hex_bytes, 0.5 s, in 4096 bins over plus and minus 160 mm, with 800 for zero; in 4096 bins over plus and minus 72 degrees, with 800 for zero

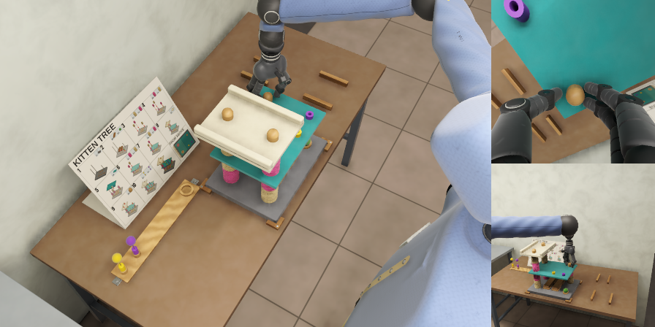R 65 1288 1154, 0 100 -1, -90 0 -43, 38, tips 0 -31 177, 15 29 178, -15 29 178. Base. Camera 1501, -1 83 56, 100 1 0

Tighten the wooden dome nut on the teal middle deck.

7DE8067FA80580222AC00800800800800800800800800800800800800
